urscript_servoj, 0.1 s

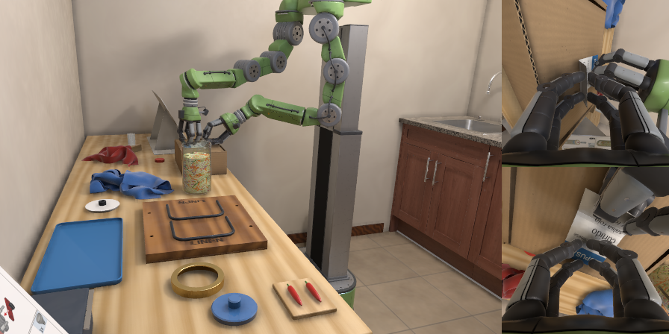R joints -29 37 27 25 33 -106 -58, 595 79 109, 5 0 -100, -50 87 -2, 4, tips 19 -11 146, 18 9 145, -18 12 146, -18 -11 146. L joints -29 -21 13 108 130 60 24, 520 79 123, 85 3 -53, 53 2 85, 0, tips 18 9 146, 18 -8 147, -18 -8 146, -18 8 146. Torso joints 841. Base. Camera 772 1654 460, -26 -92 -28, -96 27 2
servoj([-0.4998, 0.6537, 0.4779, 0.4405, 0.5690, -1.8533, -1.0037]) # right
rq_move(246) # right
set_thumb([0.019, -0.011, 0.146]) # right
set_index([0.018, 0.009, 0.145]) # right
set_middle([-0.018, 0.012, 0.146]) # right
set_ring([-0.018, -0.011, 0.146]) # right
servoj([-0.5039, -0.3603, 0.2235, 1.8818, 2.2701, 1.0465, 0.4231]) # left
rq_move(254) # left
set_thumb([0.018, 0.009, 0.146]) # left
set_index([0.018, -0.008, 0.147]) # left
set_middle([-0.018, -0.008, 0.146]) # left
set_ring([-0.018, 0.008, 0.146]) # left
set_torso([0.841])
set_base([0.000, 0.000, 0.0000])

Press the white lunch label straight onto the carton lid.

servoj([-0.4999, 0.6605, 0.4404, 0.4358, 0.5517, -1.8120, -1.0213]) # right
rq_move(255) # right
set_thumb([0.019, -0.005, 0.144]) # right
set_index([0.018, 0.002, 0.142]) # right
set_middle([-0.018, 0.001, 0.142]) # right
set_ring([-0.018, -0.001, 0.142]) # right
servoj([-0.5020, -0.3594, 0.2257, 1.8825, 2.2727, 1.0507, 0.4170]) # left
rq_move(240) # left
set_thumb([0.018, 0.013, 0.146]) # left
set_index([0.018, -0.013, 0.146]) # left
set_middle([-0.018, -0.013, 0.145]) # left
set_ring([-0.018, 0.013, 0.145]) # left
set_torso([0.840])
set_base([0.000, 0.000, 0.0002])
